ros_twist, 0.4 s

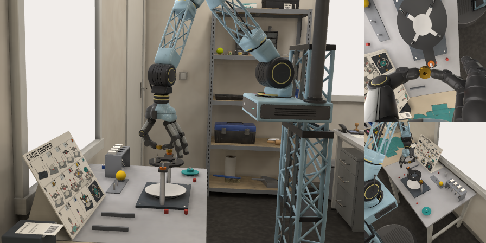R 553 306 224, 1 -1 -100, -93 37 -2, 22, tips 0 -25 157, 30 95 176, 0 21 159, -30 95 176. Base. Camera 515 1873 574, -3 -99 -15, -100 2 3

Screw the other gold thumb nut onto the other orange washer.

twist: {linear: {x: -0.030, y: 0.038, z: -0.027}, angular: {x: 0.02, y: 0.00, z: 0.26}}
gripper: {position: 0.008}
thumb: {thumb_x: 0.000, thumb_y: 0.000, thumb_z: 0.000}
index: {index_x: 0.000, index_y: 0.000, index_z: 0.000}
middle: {middle_x: 0.000, middle_y: 0.000, middle_z: 0.000}
ring: {ring_x: 0.000, ring_y: 0.000, ring_z: 0.000}
cmd_vel: {linear: {x: 0.000, y: 0.000}, angular: {z: 0.000}}
